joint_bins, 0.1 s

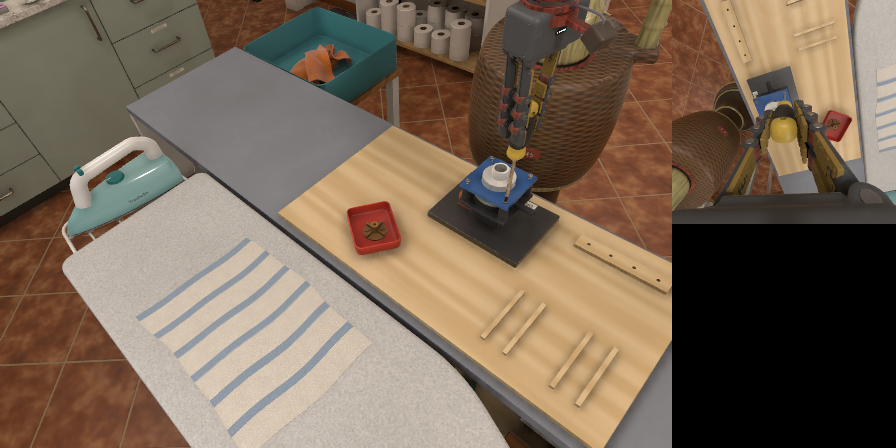R joints 1 3 22 89 1 65 125, 577 -1 288, 0 1 -100, 81 -58 -1, 31. Torso joints 243. Camera 1192 33 747, -56 -35 -75, -41 90 -12

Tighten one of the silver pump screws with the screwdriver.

128 128 128 128 128 127 170 42 128
